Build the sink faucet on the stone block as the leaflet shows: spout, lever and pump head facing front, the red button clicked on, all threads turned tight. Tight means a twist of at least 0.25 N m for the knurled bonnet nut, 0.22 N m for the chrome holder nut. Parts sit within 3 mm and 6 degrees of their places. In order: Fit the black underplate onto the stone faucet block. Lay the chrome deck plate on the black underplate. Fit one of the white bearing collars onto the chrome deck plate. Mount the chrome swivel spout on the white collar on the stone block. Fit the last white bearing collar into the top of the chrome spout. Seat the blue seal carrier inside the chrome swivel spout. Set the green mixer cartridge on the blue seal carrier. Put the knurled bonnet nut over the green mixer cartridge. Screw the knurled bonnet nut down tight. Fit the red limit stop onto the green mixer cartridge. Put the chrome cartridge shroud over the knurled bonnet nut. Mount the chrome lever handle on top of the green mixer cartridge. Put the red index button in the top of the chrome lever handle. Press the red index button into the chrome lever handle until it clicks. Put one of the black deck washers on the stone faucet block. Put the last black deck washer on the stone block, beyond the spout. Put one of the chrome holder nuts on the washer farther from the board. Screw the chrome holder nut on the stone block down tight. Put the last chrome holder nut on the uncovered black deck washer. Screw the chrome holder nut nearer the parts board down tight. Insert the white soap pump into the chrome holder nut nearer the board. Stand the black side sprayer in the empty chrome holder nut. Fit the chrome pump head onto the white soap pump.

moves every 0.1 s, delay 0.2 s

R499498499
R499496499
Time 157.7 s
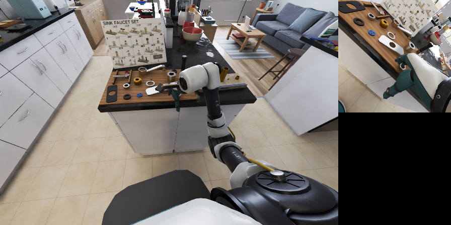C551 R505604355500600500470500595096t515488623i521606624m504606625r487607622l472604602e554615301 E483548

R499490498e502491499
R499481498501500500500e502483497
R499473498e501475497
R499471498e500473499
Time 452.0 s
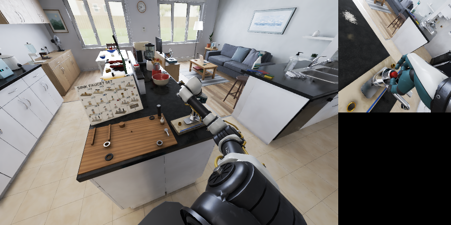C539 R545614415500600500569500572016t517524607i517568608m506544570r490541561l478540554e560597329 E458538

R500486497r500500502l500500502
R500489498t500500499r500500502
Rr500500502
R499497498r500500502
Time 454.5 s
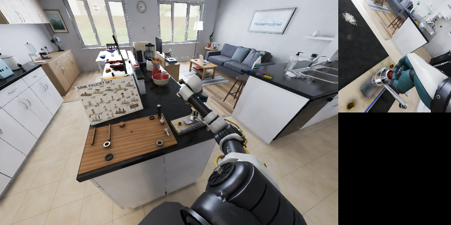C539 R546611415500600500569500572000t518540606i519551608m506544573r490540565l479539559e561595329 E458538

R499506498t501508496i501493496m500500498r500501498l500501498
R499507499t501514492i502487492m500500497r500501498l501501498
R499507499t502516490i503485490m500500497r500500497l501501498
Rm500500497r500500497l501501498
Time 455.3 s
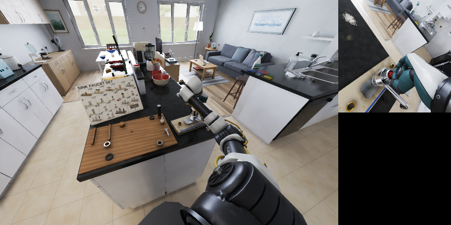C538 R546612415500600501569499572000t518540605i520550606m507544566r490541559l479541553e562596330 E458538

R499498498m500501498r499501499l500501499
R499492499l500501499
R499487499r499501499
R499486498i503486490r500501499
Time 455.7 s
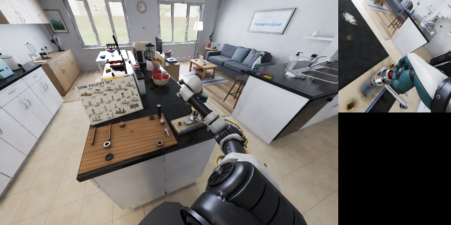C539 R546612415500600500569500572000t518540606i520550607m507545563r490542557l478541552e561595329 E458538

hold
hold
Rr500501500
hold
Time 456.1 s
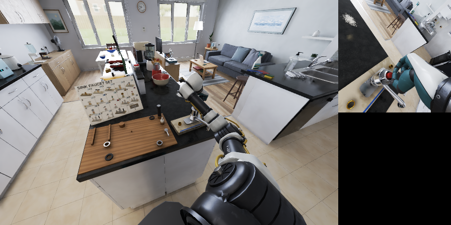C539 R546608414500600500570500572000t518540606i520550607m507545563r490543556l478542551e561594330 E458538

R497498499500499500500t502516490
R486495501499495499500t501506498i501496497m500500502r500499502l500499501
R473492503499489498500t498488505i498516504m500499507r500499504l501499503
R458489505498484496500t497473505i496531505r500496507l501497506
R448487507497480495500t495473505m500498508r500498508l501498507
R442487507497478494500t499483501i497518501m500500506
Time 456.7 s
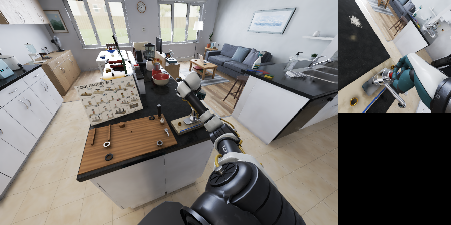C539 R540607415501600499564500577000t517540607i520552607m507544565r490542558l478541552e554597332 E458538

R442487507498477494500t500493500i499506500
R442490507498477494500l500500501
R443492507498477494500
R442495506499477494500
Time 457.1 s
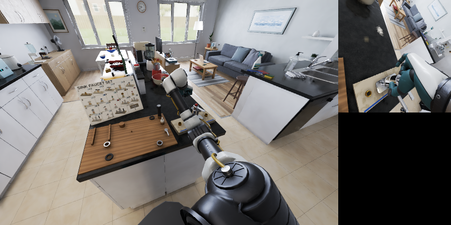C539 R519602418510599496538500592034t515513611i515581612m507543574r490540565l479539559e529599335 E458538

R442497506501476494500i500499500
R442499506501476494500
R442500506501477494500
R443504506501478494500t500501500
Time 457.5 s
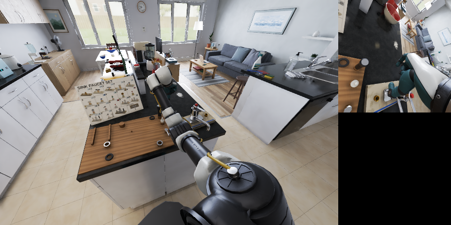C539 R496601422519598499506500600036t515512611i515582612m507544574r490540566l479539559e509596335 E458538

R445512505501478495500
R457527504501482496500
R469541503501487497500
R484552501501493498500
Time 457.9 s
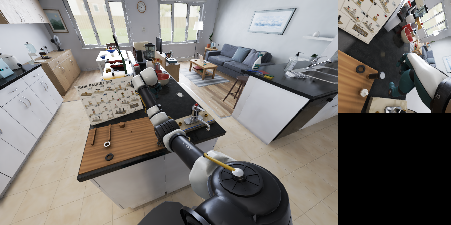C539 R473603426527596507475500597035t515512611i515581612m507544574r490540566l479539559e494590333 E458538

R494556499501497500500
R500557498
R501553498
R500542498
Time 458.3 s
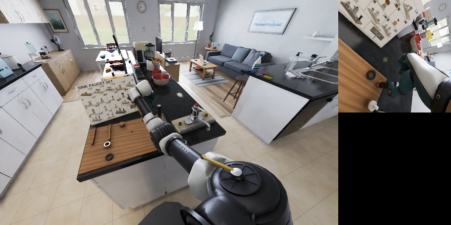C539 R464623427529595511462501593034t515513611i515581612m507544574r490540566l479539559e492595329 E458538

R500530498
R500514498
hold
hold
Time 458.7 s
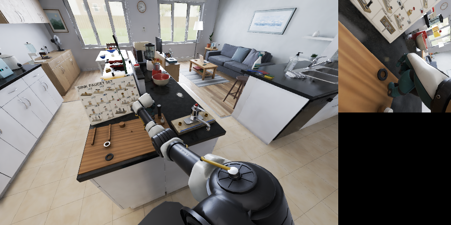C539 R464641427529595511462500593034t515513611i515581612m507544574r490540566l479539559e493599327 E458538

hold
hold
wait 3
R501507498
R502515498
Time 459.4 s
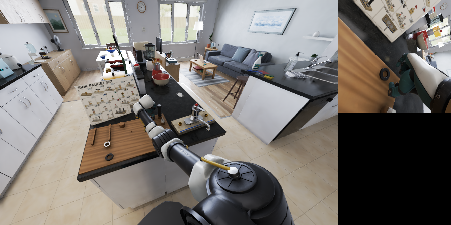C539 R464643427529595511462500593034t515513611i515581612m507544574r490540566l479539559e493600326 E458538

R501519498
R500515498
R500512498
R500509498
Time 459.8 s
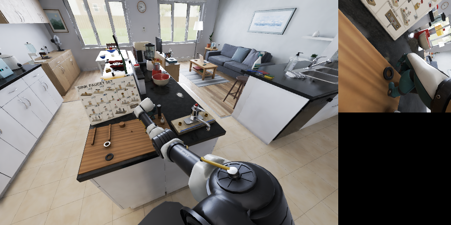C539 R465649427529595511463500593034t515513611i515581612m507544574r490540566l479539559e493600326 E458538

R500504498
R500500498
hold
hold
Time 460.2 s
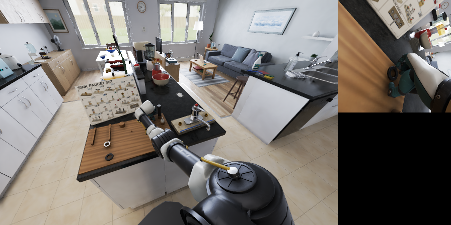C539 R465652427529595512462500593034t515513611i515581612m507544574r490540566l479539559e493600326 E458538

R500500498t501504496i501495496
R500501498
R500502498t501504496
Rt501504498i501497499
R500500498t501505499i501495500
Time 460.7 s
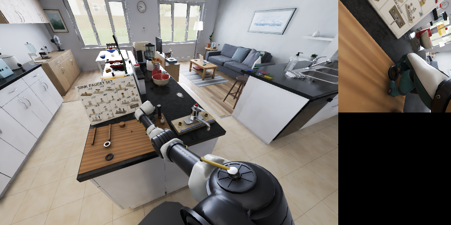C539 R465653427528595511463500593028t516516608i516577608m507544574r490540566l479539559e493600326 E458538

Rt501505500
Rt500499500i499500500
Rt500501499i500498499m500500499
Rt500503499i501496499m500500497r500500497l501500497
hold
